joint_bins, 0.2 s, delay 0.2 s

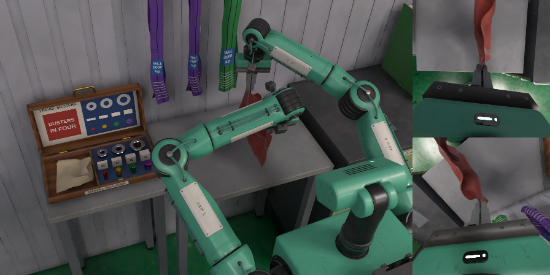R joints 117 6 -94 46 -70 108 -116, 707 -57 294, 1 -1 -100, 38 92 0, 2. L joints 113 14 -81 101 88 -94 77, 543 -52 241, 45 -9 -89, -19 -98 1, 2. Torso joints 460. Base. Camera -374 606 1282, 65 -30 -70, -40 -92 3

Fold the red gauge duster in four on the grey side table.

126 130 129 131 127 127 115 0 129 124 131 117 141 119 130 0 128 128 128 128
